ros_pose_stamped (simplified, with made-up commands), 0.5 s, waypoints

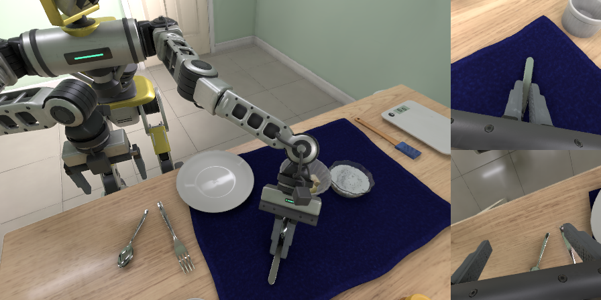R 465 15 89, 0 0 -100, 0 100 0, 110. L 706 306 27, 55 -42 -73, -66 -74 -7, 11. Camera 862 145 525, -66 22 -72, 33 94 -2
right_pose: {position: {x: 0.4651, y: 0.0152, z: 0.0892}, orientation: {x: -0.001, y: -1.000, z: 0.000, w: 0.000}}
right_gripper: {position: 0.1100}
left_pose: {position: {x: 0.7064, y: 0.3065, z: 0.0271}, orientation: {x: 0.863, y: -0.344, z: 0.357, w: 0.101}}
left_gripper: {position: 0.0110}

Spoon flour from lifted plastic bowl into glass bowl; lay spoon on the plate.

right_pose: {position: {x: 0.4671, y: 0.0207, z: 0.0927}, orientation: {x: -0.023, y: -1.000, z: -0.007, w: 0.011}}
left_pose: {position: {x: 0.6955, y: 0.3012, z: 0.0818}, orientation: {x: 0.857, y: -0.349, z: 0.363, w: 0.110}}
left_gripper: {position: 0.0087}
